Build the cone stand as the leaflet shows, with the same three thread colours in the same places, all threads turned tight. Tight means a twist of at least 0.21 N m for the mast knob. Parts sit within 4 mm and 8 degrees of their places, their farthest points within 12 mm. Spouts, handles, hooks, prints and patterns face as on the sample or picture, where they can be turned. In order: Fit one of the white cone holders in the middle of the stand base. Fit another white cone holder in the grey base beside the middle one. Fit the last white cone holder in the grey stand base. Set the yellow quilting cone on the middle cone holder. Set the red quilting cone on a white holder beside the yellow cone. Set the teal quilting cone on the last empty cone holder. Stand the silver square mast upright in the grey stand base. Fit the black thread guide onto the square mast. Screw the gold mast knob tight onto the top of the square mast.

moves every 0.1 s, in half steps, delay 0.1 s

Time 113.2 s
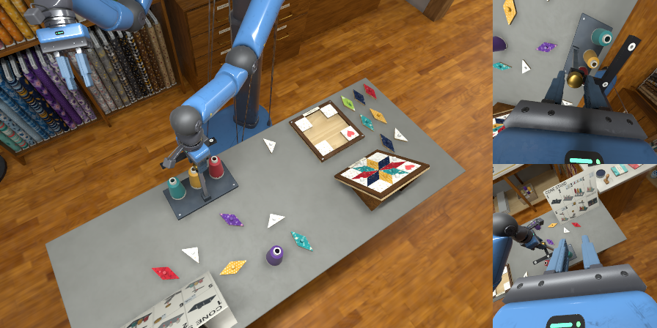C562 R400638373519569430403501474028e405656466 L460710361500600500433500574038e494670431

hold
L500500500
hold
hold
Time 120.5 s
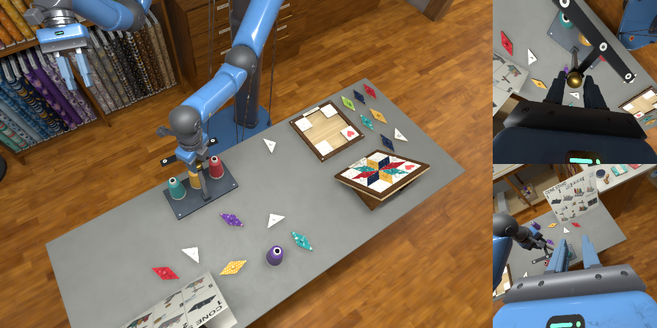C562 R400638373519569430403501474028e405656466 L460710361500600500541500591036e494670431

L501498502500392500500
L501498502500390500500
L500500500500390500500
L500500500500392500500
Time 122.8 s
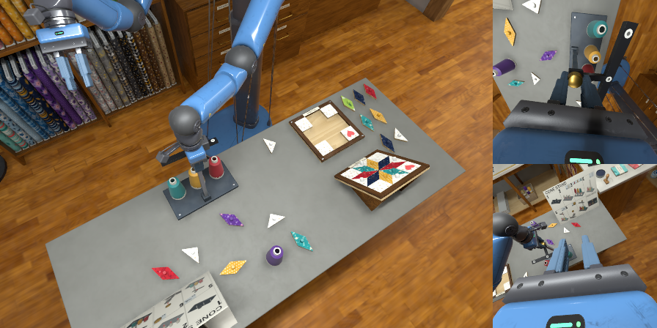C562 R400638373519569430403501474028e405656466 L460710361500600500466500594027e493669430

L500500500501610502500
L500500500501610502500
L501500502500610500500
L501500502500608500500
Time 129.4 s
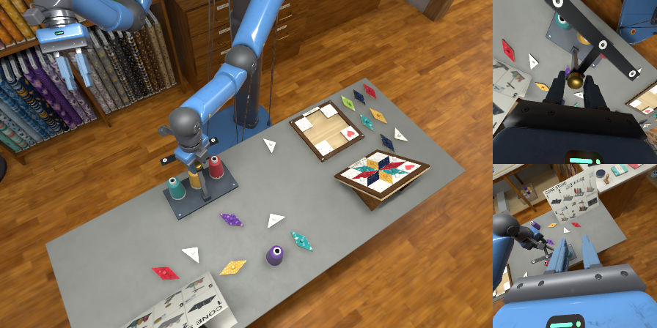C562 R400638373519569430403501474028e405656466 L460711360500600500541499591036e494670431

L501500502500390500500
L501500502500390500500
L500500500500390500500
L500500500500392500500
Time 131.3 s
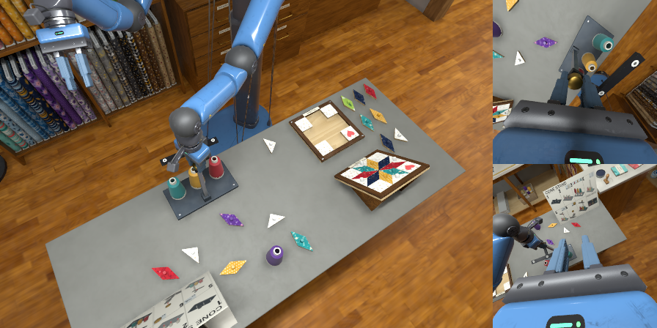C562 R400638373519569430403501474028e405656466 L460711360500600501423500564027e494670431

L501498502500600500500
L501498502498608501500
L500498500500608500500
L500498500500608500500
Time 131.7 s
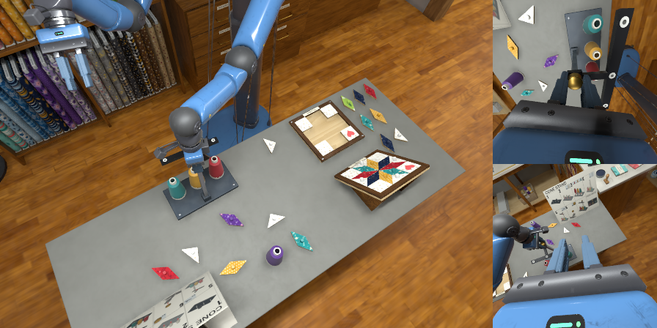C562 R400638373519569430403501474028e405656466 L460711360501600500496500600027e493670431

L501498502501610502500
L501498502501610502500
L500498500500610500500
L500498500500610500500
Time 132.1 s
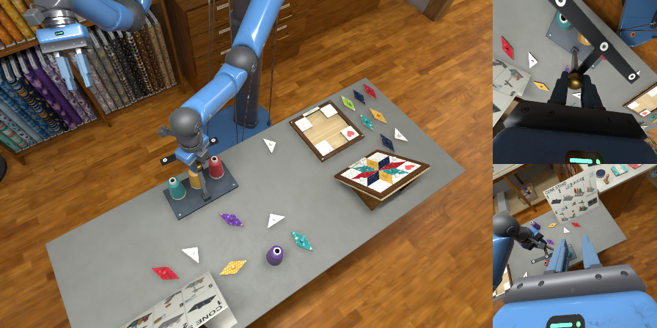C562 R400638373519569430403501474028e405656466 L460711360500600500572499570027e494670431

L500498500500610500500
L500498500500608500500
L500498500501608502500
L501500502501610502500
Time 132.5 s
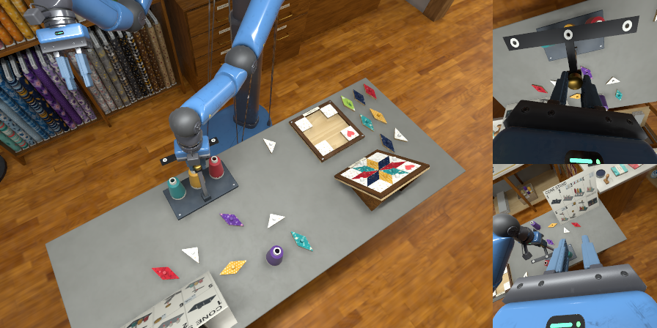C562 R400638373519569430403501474028e405656466 L460711360500600500600499505027e494670431

L501500502500610500500
L499500502500608500500
L498500501500608500500
L500500500501610502500
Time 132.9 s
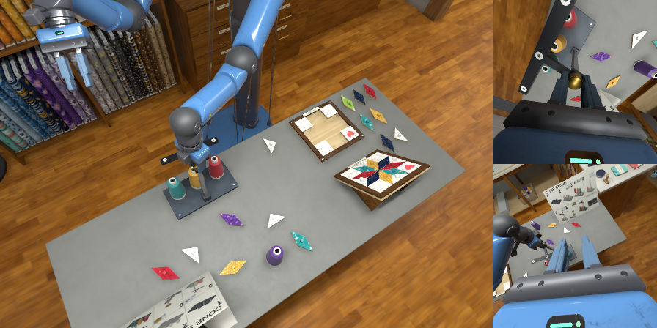C562 R400638373519569430403501474028e405656466 L460711360501600500571500429027e494670431

L500500500501610502500
L501500502500610500500
L499500502500610500500
L501500502500610500500
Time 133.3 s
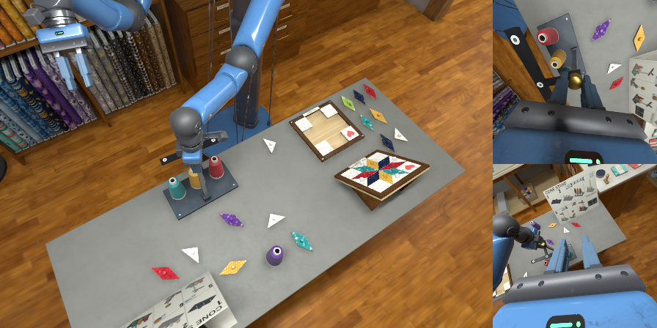C562 R400638373519569430403501474028e405656466 L460711360500600500484500401027e494670431

L501500502500610500500
L500500500500608500500
L500500500500608500500
L501500502500610500500
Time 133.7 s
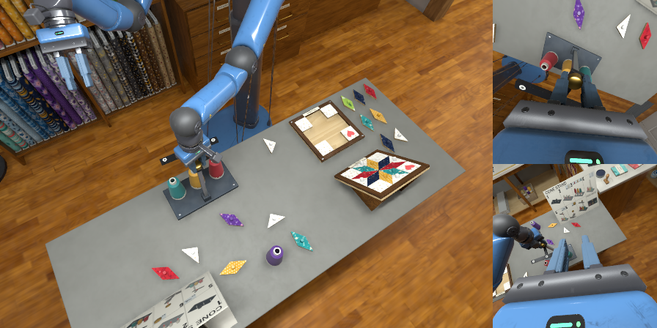C562 R400638373519569430403501474028e405656466 L460711360500600500422500437027e494670431

L501500502500610500500
L500500500500610500500
L500500500500584500500
L500500500500540500500
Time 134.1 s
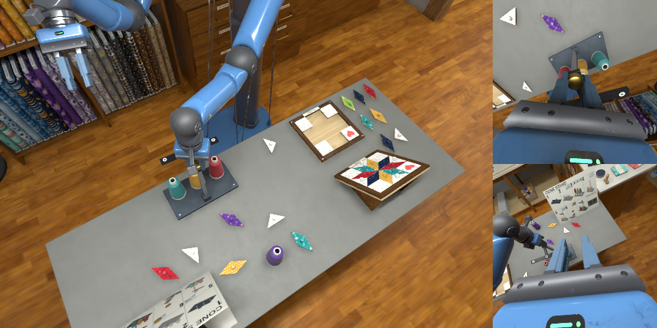C562 R400638373519569430403501474028e405656466 L460711360500600500402500518027e494670431

hold
hold
L500500500500500500510
L501500502500500500509
hold
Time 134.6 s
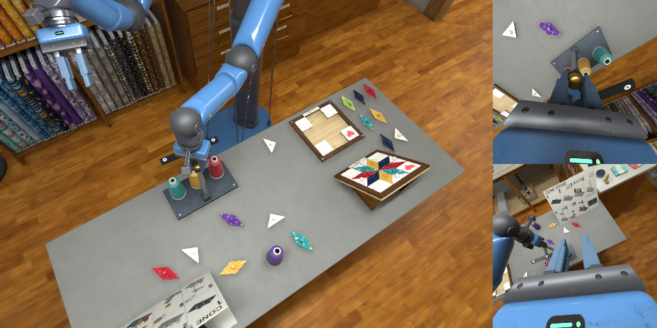C562 R400638373519569430403501474028e405656466 L460711360500600500403500523027e494670431

hold
L500498500500492500500
L500498500500454500500
L500498500500412500500
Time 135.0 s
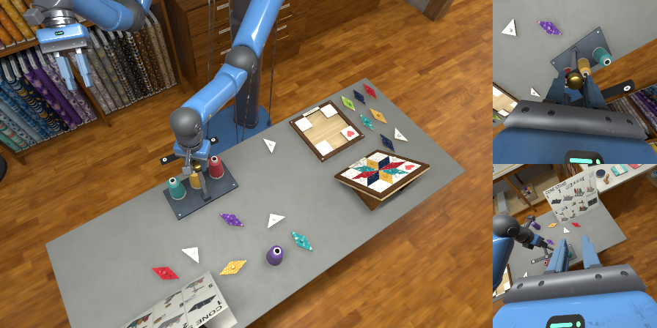C562 R400638373519569430403501474028e405656466 L460711360500600500400500508036e494670431

L500498500500394500500
L500498500500392500500
L501498502500390500500
L501498502500390500500
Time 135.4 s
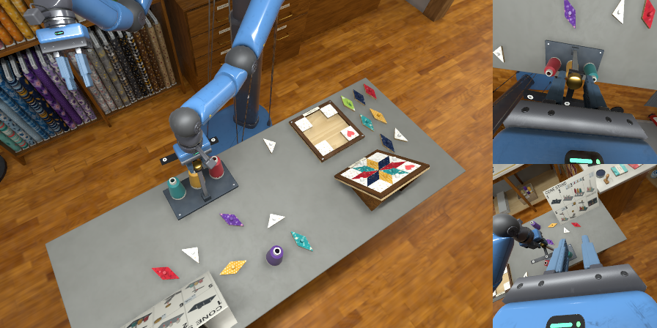C562 R400638373519569430403501474028e405656466 L460711360500600500420500441036e494670431

L500500500500392500500
L500500500500392500500
L501498502500390500500
L501498502500390500500
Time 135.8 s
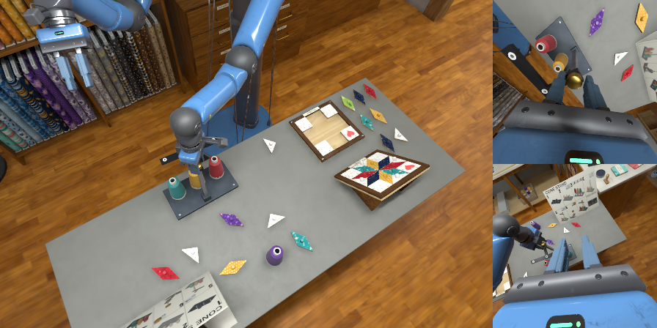C562 R400638373519569430403501474028e405656466 L460711360500600500501500400036e494670431

L500498500500392500500
L500500500500392500500
L500500500500390500500
L501498502500390500500
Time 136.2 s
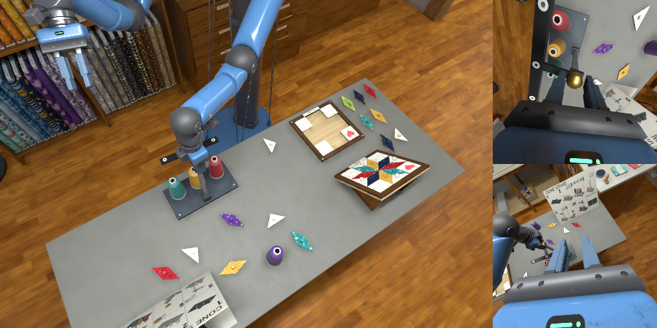C562 R400638373519569430403501474028e405656466 L460711360500600500567500426036e494670431

L501498502500392500500
L500498500500392500500
L500498500500390500500
L500498500500390500500
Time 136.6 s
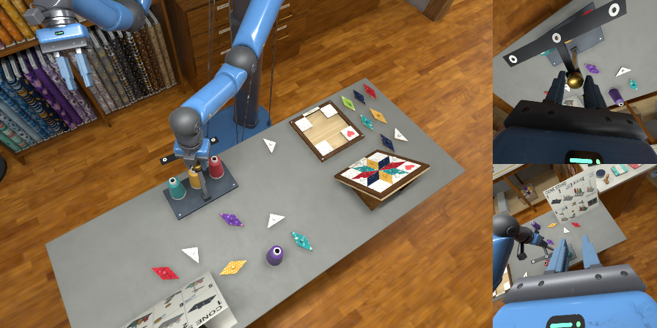C562 R400638373519569430403501474028e405656466 L460711360500600500600500500036e494670431

L501500502500390500500
L501498502500392500500
L500498500500392500500
L500498500500390500500
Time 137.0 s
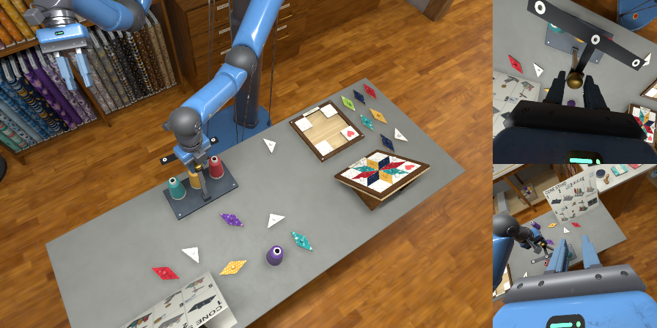C562 R400638373519569430403501474028e405656466 L460711360500600500559499581036e493670431

L500498500500390500500
L500498500498392501500
L500498500498392501500
L501500502500392500500
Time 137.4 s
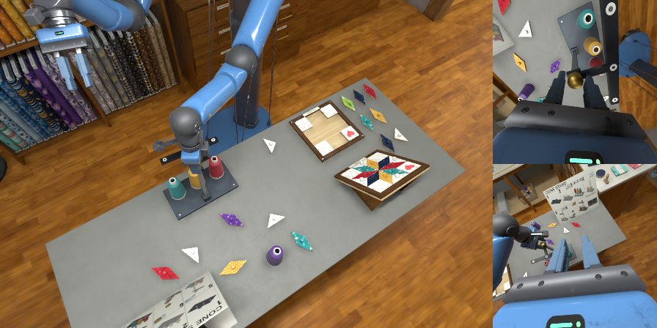C562 R400638373519569430403501474028e405656466 L460711360500600500490500600036e494670431

L501500502500390500500
L501498502500398500500
L500498500500438500500
L500500500500478500500
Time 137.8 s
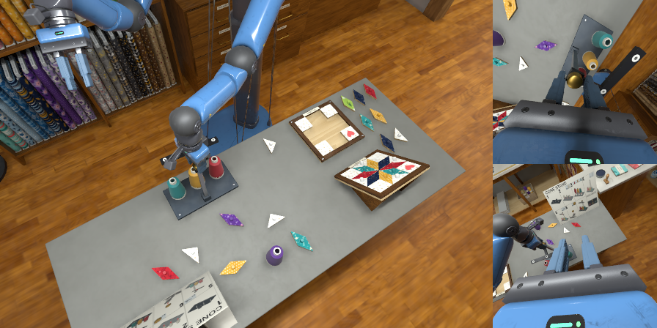C562 R400638373519569430403501474028e405656466 L460711361500600500424500565036e494670431

hold
hold
L501498502500500500464
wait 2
L502500499
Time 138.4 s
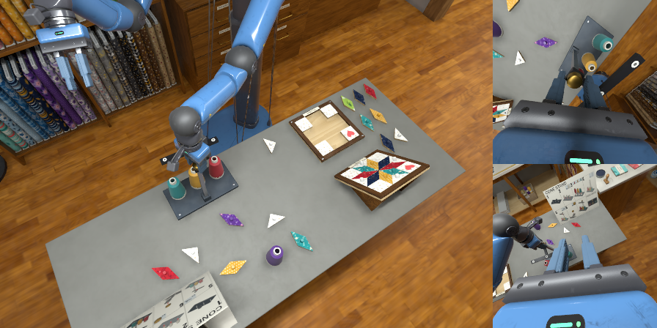C562 R400638373519569430403501474028e405656466 L460711361500600500421500562036e494670431

hold
hold
L500500500500508500500
L500500500500548500500
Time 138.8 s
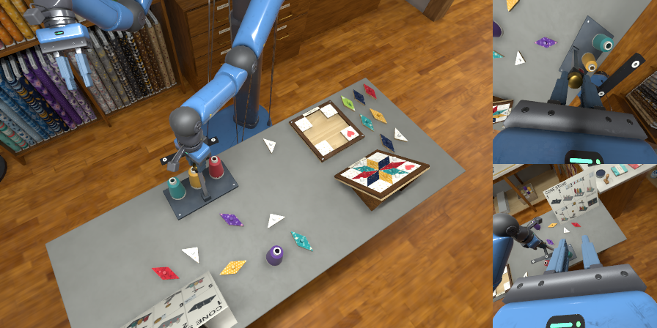C562 R400638373519569430403501474028e405656466 L460711360500600500422500562027e494670431

L500500500500588500500
L500500500500606500500
L500500500500608500500
L500500500500608500500
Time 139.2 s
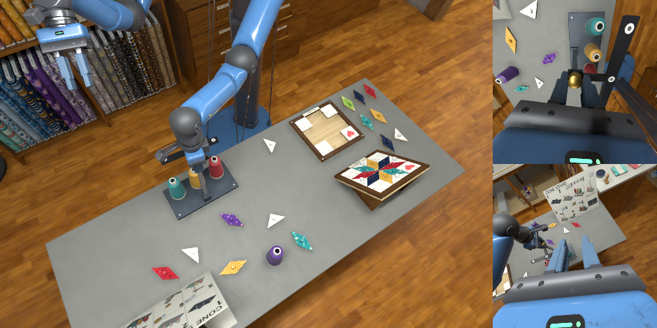C562 R400638373519569430403501474028e405656466 L460711360500600500476500597027e494670430

L500500500500610500500
L500500500500610500500
L501500502501610502500
L501500502501610502500
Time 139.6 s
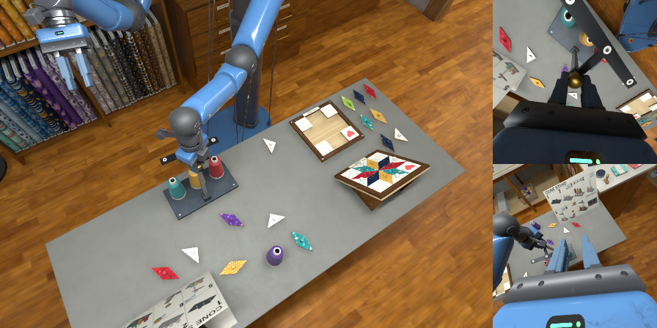C562 R400638373519569430403501474028e405656466 L460711360501600500556500583027e493670431

L500500500500608500500
L500500500500608500500
L500500500500610500500
L500500500500610500500
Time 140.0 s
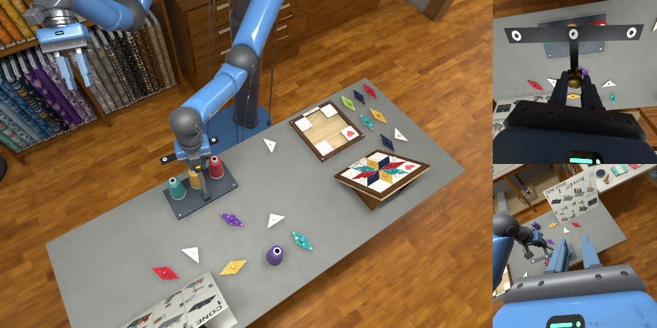C562 R400638373519569430403501474028e405656466 L460711360500600500599500515027e494670431

L500500500500610500500
L500500500501608502500
L500500500501610502500
L499500502500610500500
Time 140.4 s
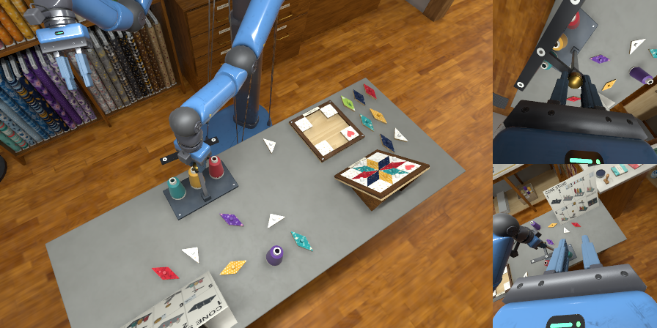C562 R400638373519569430403501474028e405656466 L460711360500600500577500437027e494670431

L499500502500610500500
L500500500500610500500
L500500500500608500500
L501500502500608500500
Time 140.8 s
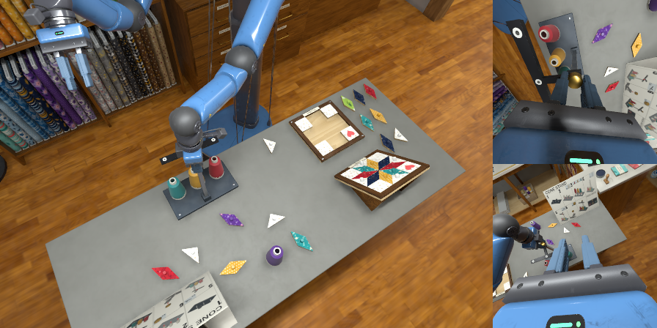C562 R400638373519569430403501474028e405656466 L460711360500600500504500400027e494670431

L501500502500610500500
L500500500502610499500
L500500500502608499500
L501500502500608500500
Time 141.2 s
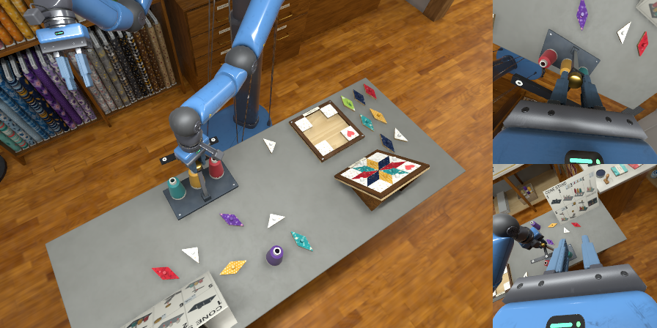C562 R400638373519569430403501474028e405656466 L460711360500600500429500429027e494670431

L501500502500610500500
L500500500500610500500
L500500500500602500500
L501500502500564500500
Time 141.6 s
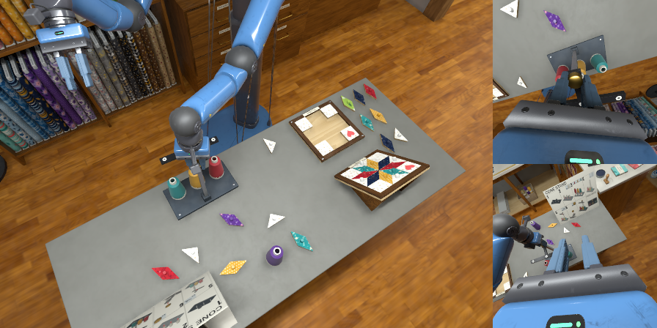C562 R400638373519569430403501474028e405656466 L460711360500600500401500513027e494670431

hold
L500500500
hold
hold
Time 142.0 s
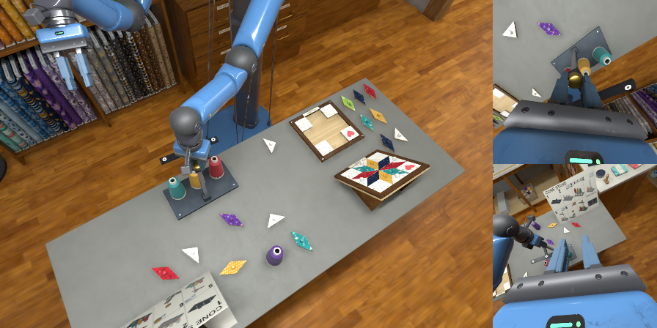C562 R400638373519569430403501474028e405656466 L460711360500600500403500523027e494670431

L500500500500500500510
L500500500500500500509
hold
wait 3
L501498502500492500500
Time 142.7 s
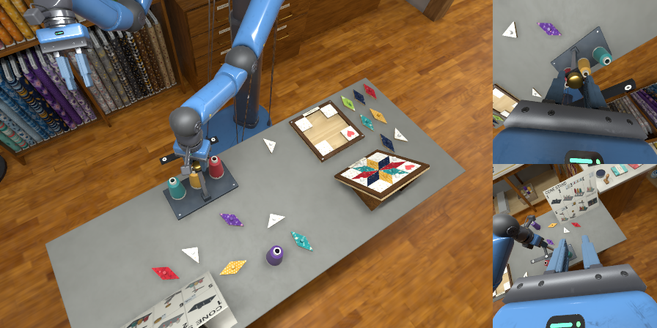C562 R400638373519569430403501474028e405656466 L460711360500600500403500523037e494670431

L501498502500456500500
L501500502500420500500
L500500500500402500500
L500500500500398500500
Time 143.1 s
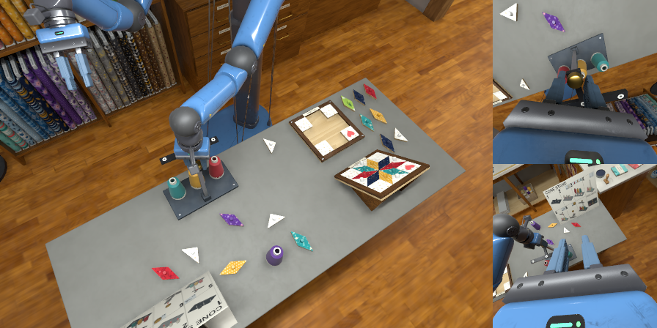C562 R400638373519569430403501474028e405656466 L460711361500600500400500491036e494670431

L500498500500398500500
L500498500500398500500
L501498502500400500500
L501498502500398500500
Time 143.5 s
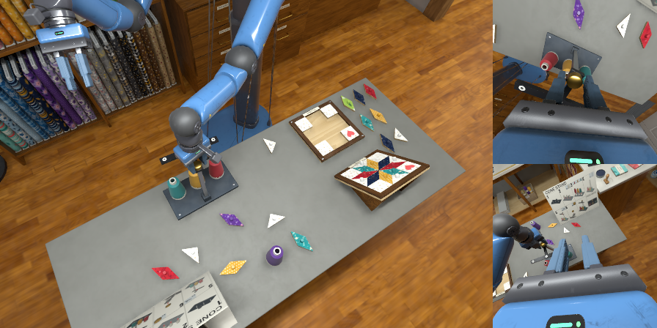C562 R400638373519569430403501474028e405656466 L460711360500600500443500418036e494670431

L500500500500398500500
L500500500500398500500
L501498502500398500500
L501498502500398500500
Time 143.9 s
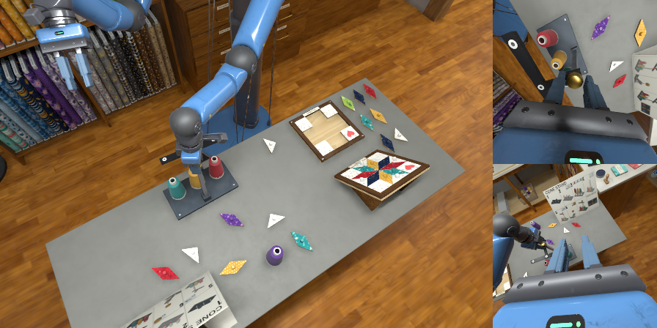C562 R400638373519569430403501474028e405656466 L460711360500600500508500400036e494670431

L500500500500398500500
L500500500500398500500
L500498500500398500500
L501498502500400500500
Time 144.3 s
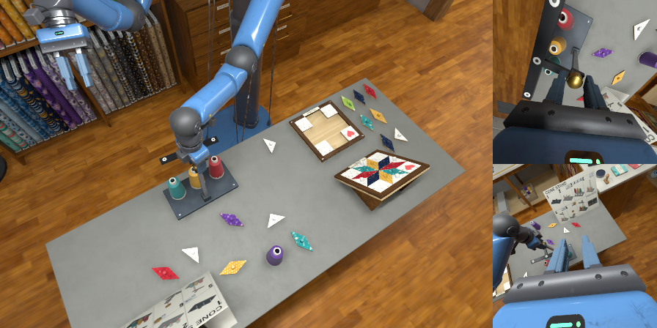C562 R400638373519569430403501474028e405656466 L460711360500600500582500443036e494670431

L501500502500400500500
L500500500500406500500
L500500500500440500500
hold
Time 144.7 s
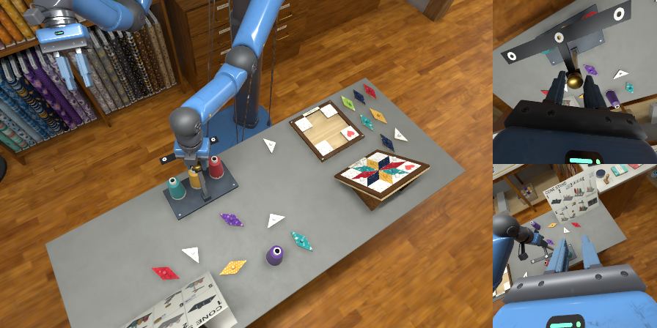C562 R400638373519569430403501474028e405656466 L460711360500600500600500509036e494670431

hold
hold
L501498502500500500464
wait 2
L500500500
